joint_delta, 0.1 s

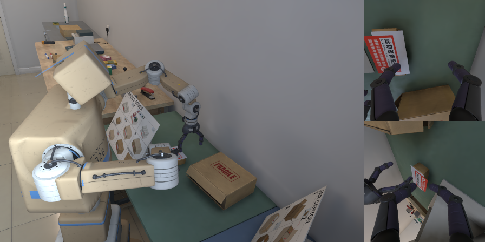R joints 95 0 -112 101 -23 -26 -39, 379 146 896, 31 70 -64, -66 -33 -67, 27, tips 0 -25 146, 0 18 147. L joints 111 23 -122 79 -68 18 -10, 485 271 884, 6 2 -100, 91 41 7, 104, tips 0 60 146, 0 -60 146. Torso joints 454. Base. Camera 302 -856 1684, 10 86 -50, 100 -8 5

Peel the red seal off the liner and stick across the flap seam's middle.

R459451483472571424446495t500501500i500500499 L498498499496501500499499t500500500i500500500 B500500500
